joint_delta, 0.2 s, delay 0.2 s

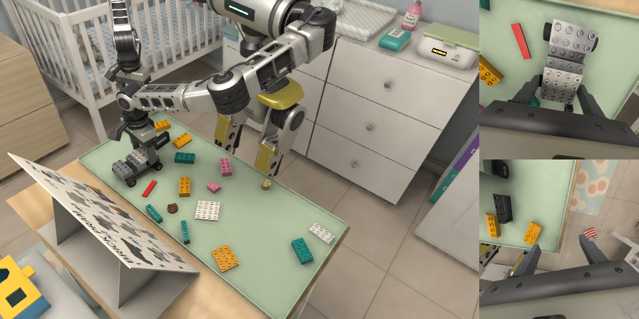R joints 79 63 -100 122 -106 76 -148, 350 -245 113, 0 0 -100, 50 -87 0, 76. L joints 76 -1 -103 64 -98 73 70, 459 -51 61, 0 0 -100, 3 -100 0, 73. Torso joints 458. Base. Camera 789 657 787, -52 -48 -71, -71 71 4

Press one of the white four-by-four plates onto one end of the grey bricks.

L513505508514509514505500 B500500500
